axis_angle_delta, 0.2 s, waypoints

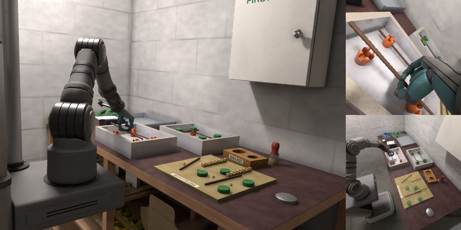R 437 363 888, -5 -7 -100, 100 0 -5, 0, tips 15 29 90, 16 45 92, 5 37 54. Camera -231 -779 1199, 63 76 -17, 78 -63 6

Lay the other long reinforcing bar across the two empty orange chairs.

position: 0.0 0.0 -0.3; rotation: -0.91 0.06 -0.42 1.2; gripper: 0.0; thumb: 0.1 0.4 -0.2; index: 0.0 -0.3 -0.2; middle: 0.0 0.0 0.0
